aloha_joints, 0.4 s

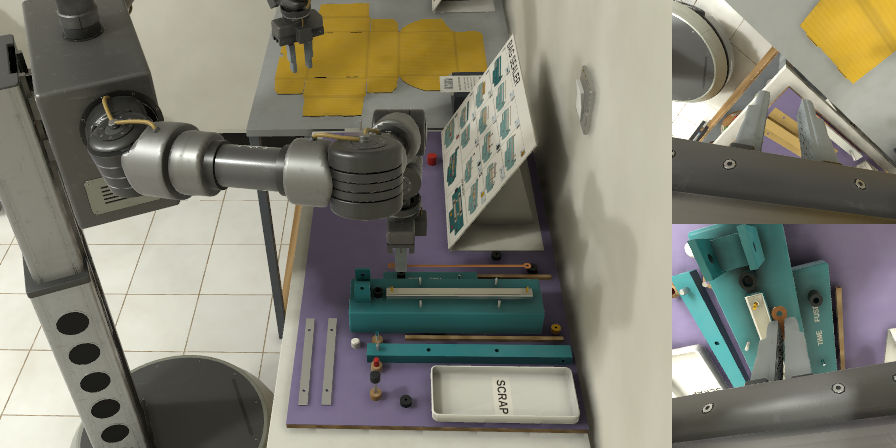R joints 101 44 -116 110 -70 1 -3, 486 -322 928, 0 0 -100, 39 92 0, 4. L joints -59 143 40 107 -55 14 70, 510 340 985, 0 0 -100, 99 11 0, 28. Torso joints 766. Base. Camera 60 -1338 1973, 22 73 -65, 94 -33 -6
[-1.038, 2.490, 0.706, 1.872, -0.961, 0.251, 1.229, 0.26, 1.757, 0.769, -2.021, 1.912, -1.228, 0.020, -0.052, 0.04, 0.766, 0.000, 0.000, 0.000]

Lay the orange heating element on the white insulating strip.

[-1.042, 2.489, 0.705, 1.869, -0.958, 0.249, 1.225, 0.26, 1.746, 0.826, -2.060, 1.924, -1.196, -0.011, -0.101, 0.05, 0.767, 0.000, 0.000, 0.000]
